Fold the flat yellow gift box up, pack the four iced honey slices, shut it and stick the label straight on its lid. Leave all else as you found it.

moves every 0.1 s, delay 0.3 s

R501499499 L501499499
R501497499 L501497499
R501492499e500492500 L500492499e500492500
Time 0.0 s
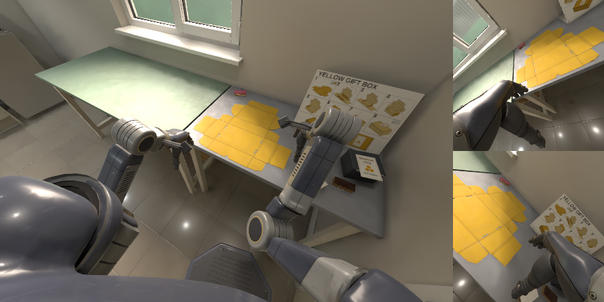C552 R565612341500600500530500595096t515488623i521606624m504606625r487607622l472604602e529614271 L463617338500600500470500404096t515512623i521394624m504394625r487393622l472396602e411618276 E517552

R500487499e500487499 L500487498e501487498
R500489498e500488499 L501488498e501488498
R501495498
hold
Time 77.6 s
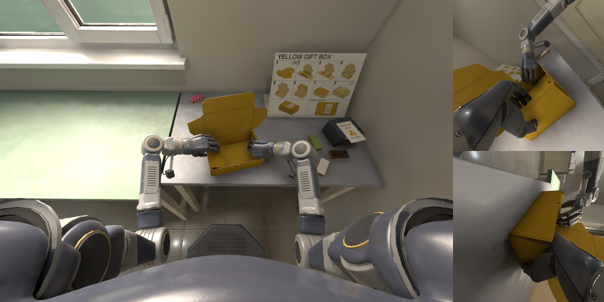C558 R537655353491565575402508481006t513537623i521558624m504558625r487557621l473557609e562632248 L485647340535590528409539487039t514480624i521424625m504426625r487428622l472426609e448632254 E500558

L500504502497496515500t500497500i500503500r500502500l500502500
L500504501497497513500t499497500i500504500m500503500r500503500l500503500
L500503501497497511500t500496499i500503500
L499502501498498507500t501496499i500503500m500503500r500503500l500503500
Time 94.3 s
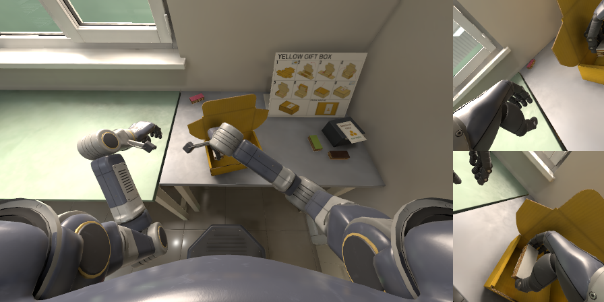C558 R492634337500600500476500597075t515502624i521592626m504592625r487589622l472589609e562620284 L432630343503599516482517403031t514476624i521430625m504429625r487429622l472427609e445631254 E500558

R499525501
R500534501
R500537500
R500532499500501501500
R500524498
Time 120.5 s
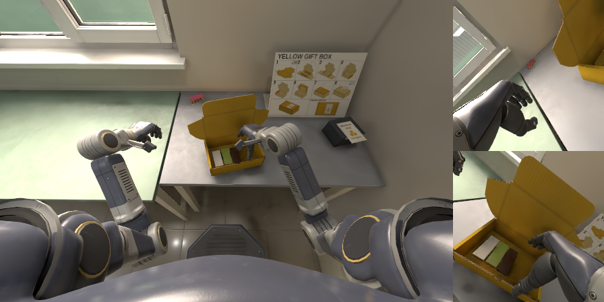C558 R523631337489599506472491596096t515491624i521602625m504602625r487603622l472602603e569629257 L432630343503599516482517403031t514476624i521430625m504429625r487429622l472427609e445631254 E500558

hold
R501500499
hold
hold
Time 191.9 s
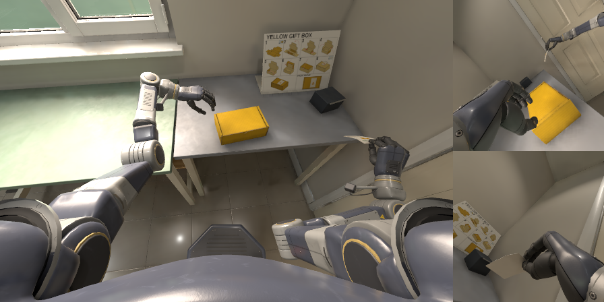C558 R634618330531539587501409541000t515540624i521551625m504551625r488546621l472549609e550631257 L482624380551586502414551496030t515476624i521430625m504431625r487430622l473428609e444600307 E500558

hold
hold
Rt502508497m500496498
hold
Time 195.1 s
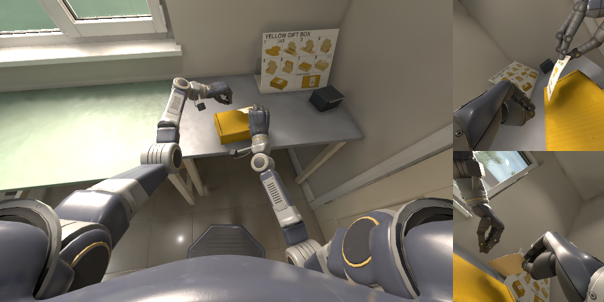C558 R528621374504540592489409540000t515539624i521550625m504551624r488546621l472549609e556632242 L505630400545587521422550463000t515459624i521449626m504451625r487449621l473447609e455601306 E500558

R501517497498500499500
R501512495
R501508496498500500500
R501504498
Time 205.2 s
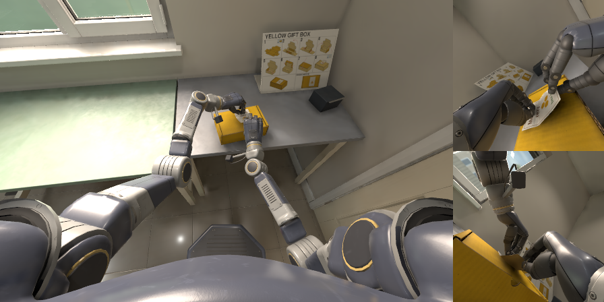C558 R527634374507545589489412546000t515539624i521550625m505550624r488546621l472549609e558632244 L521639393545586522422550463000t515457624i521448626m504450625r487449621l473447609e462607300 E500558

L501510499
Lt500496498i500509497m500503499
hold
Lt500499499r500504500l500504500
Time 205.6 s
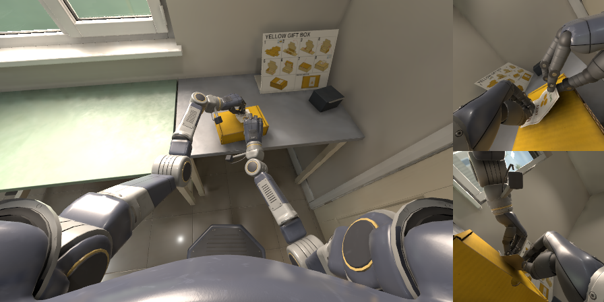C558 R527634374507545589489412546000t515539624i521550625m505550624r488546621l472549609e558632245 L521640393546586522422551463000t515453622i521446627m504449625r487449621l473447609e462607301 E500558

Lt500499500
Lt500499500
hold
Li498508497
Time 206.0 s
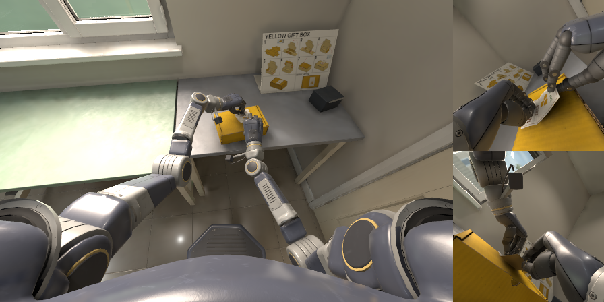C558 R527634374507545589489412546000t515539624i521550625m505550624r488546621l472549609e558632245 L521640394546586522422551463000t515454622i522447626m504450625r487451622l473449610e462607301 E500558

hold
Rt502507498i499496498m500497498
Rt501502499i500499499m500499499
Rt500499500i500501500m500501500r500501500l500501500
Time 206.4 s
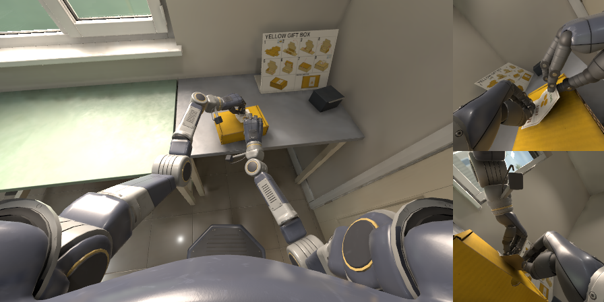C558 R527634374507545589489412546000t515539624i521550625m505550624r488546621l472549609e558632245 L521640394546586522422551463000t515454622i522447626m504450625r487453621l473451609e462607301 E500558

Rt500498500i500502500m500502500r500503500l500502500
Rt500497500i500503500m500504500r500504500l500504500
Rt500496500i500505500m500505500r500505500l499505500
Rt500491500i500511501m500510501r500515501l499510500
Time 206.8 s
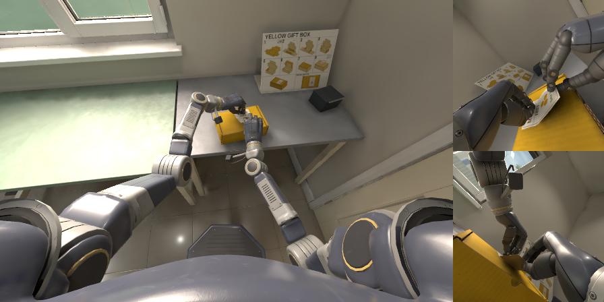C558 R527634374507545589489412546000t516537624i521551625m505551624r488546621l472550609e558632245 L521640394546586522422551463000t515454622i522446626m504450625r487453621l473451609e462607301 E500558

Rt500491500r500513501l500511500
Rt500493500r500508500
Rt499496499r500504500l501506500
R500499499500499500500m499501500r500502500
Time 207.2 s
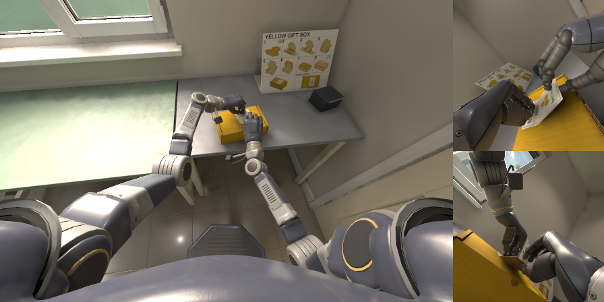C558 R527634374507545589489412546014t515530624i521559625m505559625r487558622l472558609e558632245 L521640394546586522422551463000t515454622i522446626m504450625r487453621l473451609e462607301 E500558

R501498499501494500500t499500500
R501498498501490500500
R502499497500488500500t500502500
R502500497499489500500t500503500e502499496
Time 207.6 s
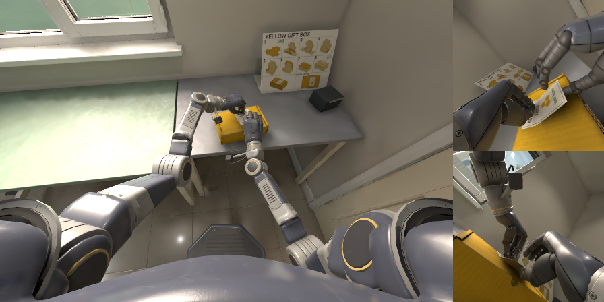C558 R526634374505545589488411545024t515524624i521563626m504563625r488564622l473566609e558632245 L521640393546586522422551463000t515454622i522446626m504450625r487453621l473451609e462607301 E500558

R503500497499490500500
R503499497500489500500t500503500
R503499494500487500500t499503499
R504500491499486500500t499503499
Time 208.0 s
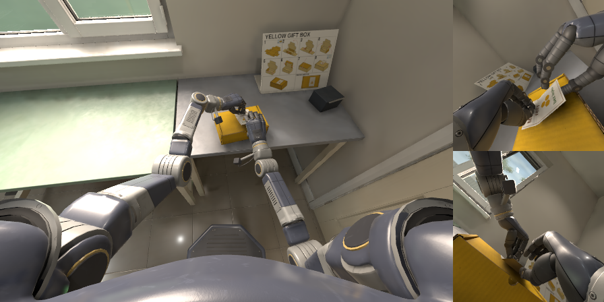C558 R527634373491544589481411542023t515526625i521563626m504563625r488564622l473566609e557632243 L521640393546586522422551463000t515454622i522446626m504450625r487453621l473451609e462607301 E500558

R505500488499487500500t499504499
R506499485499489500500
R506500483499493500500t500502500
R505500484500496500500
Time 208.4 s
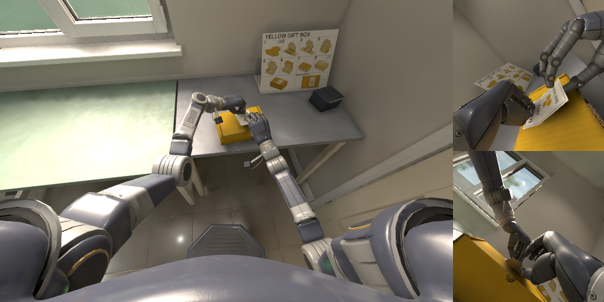C558 R527634371474545586473412538021t515527624i521563626m504563625r488564622l473566609e567631244 L521640393546586522422551463000t516453622i522446626m504450625r487453621l473451609e462607300 E500558

R503500489
hold
hold
hold
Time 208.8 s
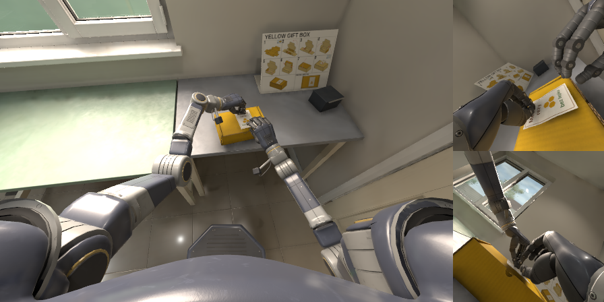C558 R529634364467545583470412536018t515530624i521563626m504563625r488564622l473566609e579627241 L521640394546586522422551463000t516453622i522446626m504450625r487453621l473451609e462607301 E500558

hold
hold
R499501501
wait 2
R500500500
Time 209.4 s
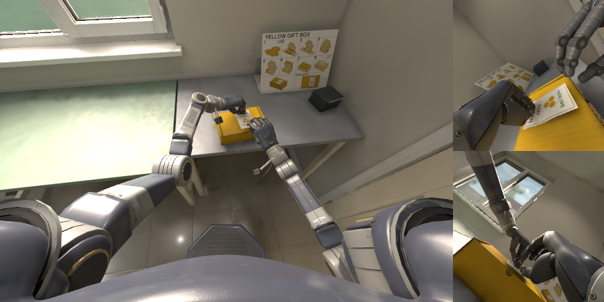C558 R529634364466545583469412536018t515530624i521563626m504563625r488564622l473566609e580627241 L521640394546586522422551463000t516453622i522446626m504450625r487453621l473451609e462607301 E500558

hold
R501499500 L499508498
R511496497 L500499495
R523492494 L502489491
R535487491 L506488480t501497499i499507497m500502499r500496500l500496500
R543482490 L509495469t501494498i499507497
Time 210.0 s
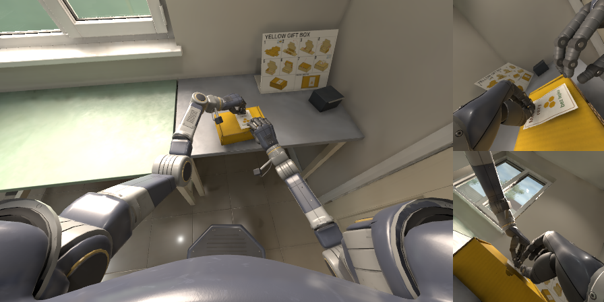C558 R530634364466545583469412536018t515530624i521563626m504563625r488564622l473566609e580627241 L521640393546586522422551463000t515453622i522446626m504450625r487453621l473451609e462607301 E500558

R546480494 L506506475t501493498i499508497
R545480500 L501511490t501492497m500502499
R535485503 L500511499
R525490503 L499508500
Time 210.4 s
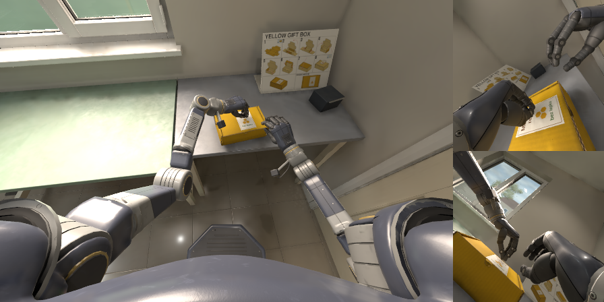C558 R546628360466545583469412536018t515530624i521563626m504563625r488564622l473566609e591621236 L524638384545587521422550463000t515455623i521447626m504451625r487450621l473448609e462614293 E500558

R513494501500500500500 L499507499t501501501i499506498m501500500
Lt501498500i499507498m501501500
Lt501499500i499509497m500502499r500504500l500504500
Lm500503499
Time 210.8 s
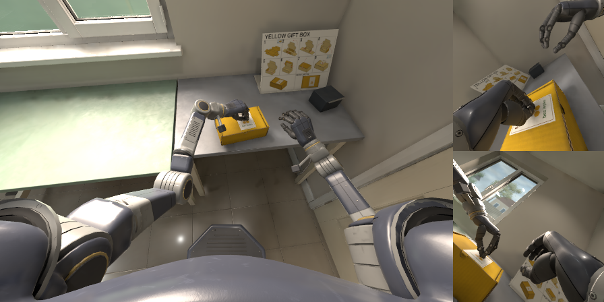C558 R561622361466545583469412536018t515530624i521563626m504563625r488564622l473566609e602613236 L524641383546586522422551463000t515453622i521446626m504450625r487449621l473447609e462616291 E500558

hold
hold
hold
L499506499
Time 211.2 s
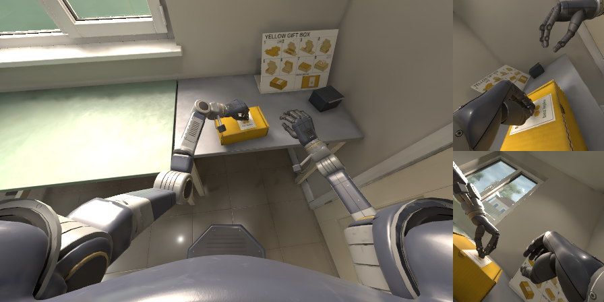C558 R561621361466545583469412536018t515530624i521563626m504563625r488564622l473566609e603613236 L524641383546586522422551463000t515453622i521446627m504450625r487453622l473451609e462616291 E500558

L500497497
L501487493
L504488482t501496499i499507497m500501499r500496500l500496500
L507497471t501494498i499507497m500501499
L505507477t501493498i499508497m500502499
L502511490t502493497
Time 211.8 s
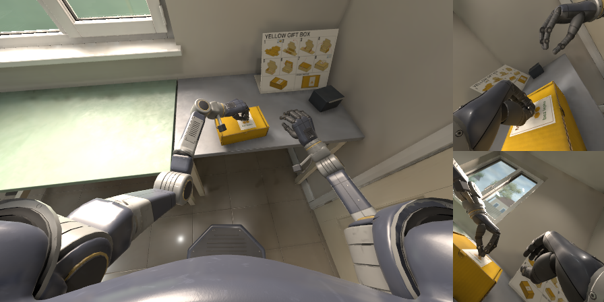C558 R561622361466545582470412536018t515530624i521563626m504563625r488564622l473566609e602613236 L524638382545587521422550463000t515455623i521447626m504451625r487453621l473451609e462616290 E500558

L499511498
L499508500
L499506500t501497499i499508497m501501499
Lt501494498i499510497m501502499
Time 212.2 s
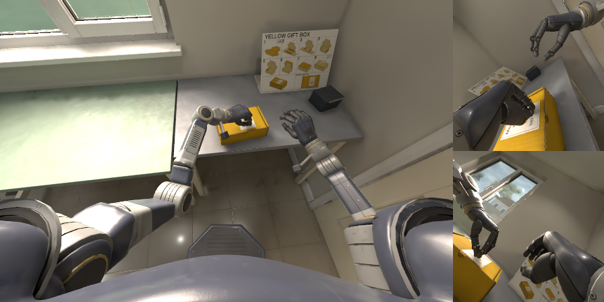C558 R561621361466545583469412536018t515530624i521563626m504563625r488564622l473566609e602613236 L527640374545587522422550463000t515454623i521447626m504451625r487449621l473447609e461621283 E500558

L499506500
hold
Lt501497499m500503499r500504500l499504500
Lt500499500i499509497
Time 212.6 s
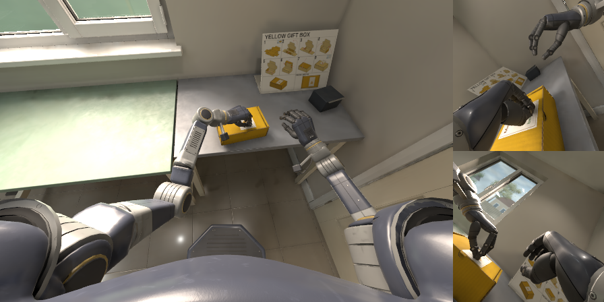C558 R561621361466545583469412536018t515530624i521563626m504563625r488564622l473566609e603613236 L527641374546586522422551463000t515453622i521446627m504450625r487449622l473447609e461621283 E500558

hold
L499505500
L499497500
L499487500i499507497m500501499r500496500l500496500
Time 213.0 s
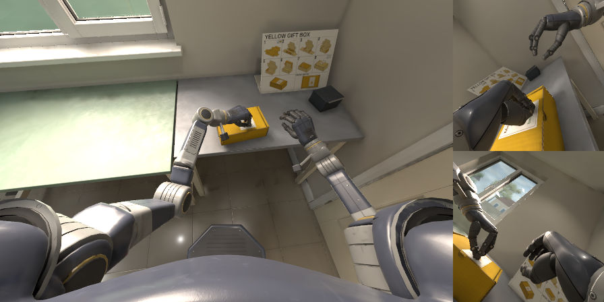C558 R561621361466545583469412536018t515530624i521563626m504563625r488564622l473566609e603613236 L527641374546586522422551463000t515453622i521446627m504450625r487452622l472450610e461621283 E500558

L499480500t501496499m500501499
L498479498
L498487498t502493498i500506498l500499500
L499495499t502494498i500505498
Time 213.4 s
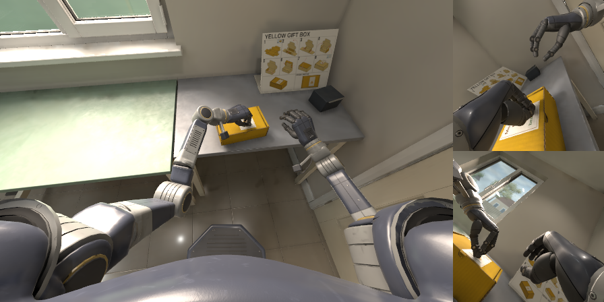C558 R561622361466545582470412536018t515530624i521563626m504563625r488564622l473566609e602613236 L527639374545587521422550463000t514456623i521449626m504451625r487453621l472450609e461621283 E500558

hold
Lt501500500i499502499m500499500
Li500501499
hold
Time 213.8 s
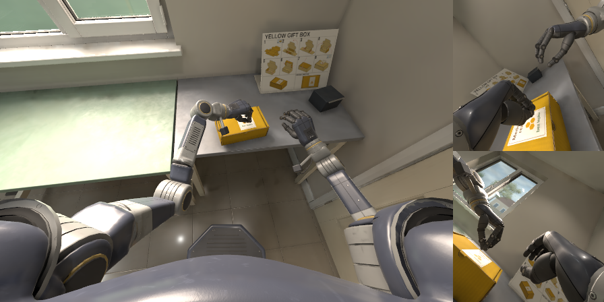C558 R561621361466545583469412536018t515530624i521563626m504563625r488564622l473566609e602613236 L526633374545587521422550463000t514456624i521449626m504451625r487449622l472447609e461620284 E500558

R499499498 Lt501498499m500501500
R499499497 Lt500499499
hold
hold
Lt501497499
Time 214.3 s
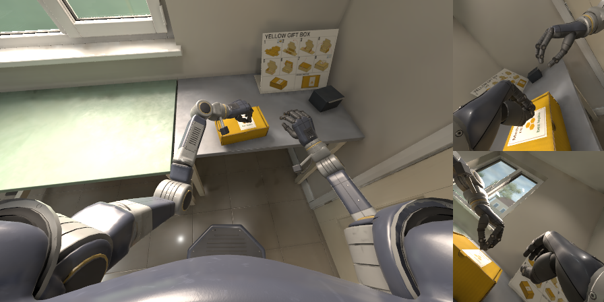C558 R561621361466545583469412536018t515530624i521563626m504563625r488564622l473566609e602613236 L527633374545587521422550463000t514458624i522450626m504450625r487449622l472447609e461620284 E500558

hold
Rt500492500i500508500m500508500r500507500l500507500 L494498497500499500500t500500499i501494502m500498500r500497501l500498501
Rt500484500i500516500m500516500r500513500l500513500 L484495493500497500500t500514501i502486502m500490501r500491501l498488502
Rt500478500i500521500m500521500r500520500l499520501 L473492489500496500500t500529502i502468503m500473502r500473501l498475502
Rl500515500 L464489486500495500500t500533501i500469500m500470501r500471500l500472500
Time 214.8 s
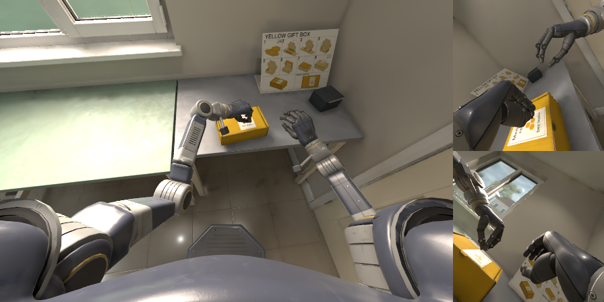C558 R561621360466545583469412536018t515530624i521563626m504564625r488564622l473566609e602613235 L526633374545587521422550463000t514458623i522450625m504450625r487449622l472447609e461620284 E500558

Ri500508499r500510500 L459488484500494500500i499477498m500480499
Rl500502499 L458488483500493500500i498489496m500487498r500490499l502489497
Ri500501500 L458488483500493500500r500494499l501494498
Rl500501500 L458488483500494500500t501501500
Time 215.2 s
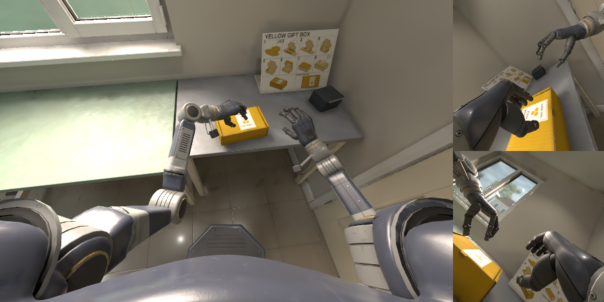C558 R561621360466545583469412536061t514509624i521585626m504585625r488584622l472587609e602613235 L514629369543587525425550457051t514488625i523420629m504422627r487421623l471419611e457624278 E500558

L463489485499495500500t501500500m500499500
L472492489499496500500t501499500i500501500
L482495493500497500500
L492497496
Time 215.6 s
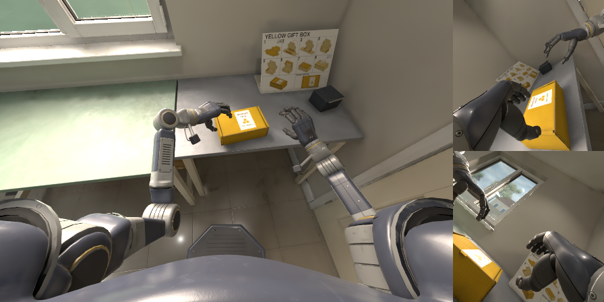C558 R561621360466545583469412536065t514507624i521586626m504586625r487587622l472589609e603613235 L495624362541586530429550450066t514494624i521413626m504414625r487413622l472411609e453628270 E500558

R499499499 L498499498
hold
hold
hold
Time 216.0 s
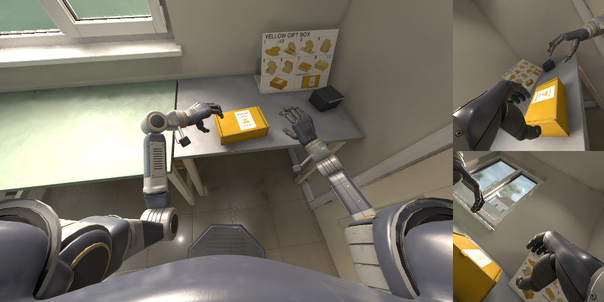C558 R561621360466545583469412536065t514507624i521586626m504586625r487587622l472589609e603613235 L489622360540586531431550447064t515493624i521414626m504414625r487413622l472411609e451629267 E500558

hold
hold
hold
hold
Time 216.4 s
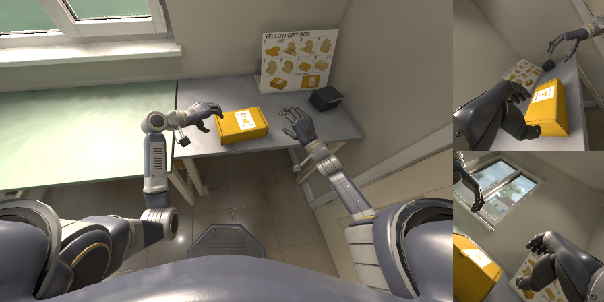C558 R561621360466545583469412536064t514507624i521586626m504586625r487587622l472589609e603613235 L489622360540587531431550447064t515493624i521414626m504414625r487413622l472411609e451629267 E500558

hold
hold
hold
hold
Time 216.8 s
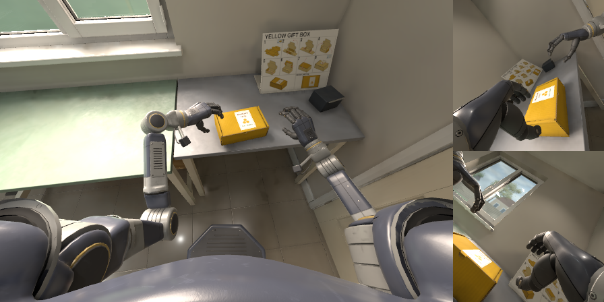C558 R561621360466545583469412536064t514507624i521586626m504586625r487587622l472589609e603613235 L489622360540587531431550447064t515493624i521414626m504414625r487413622l472411609e451629267 E500558

done
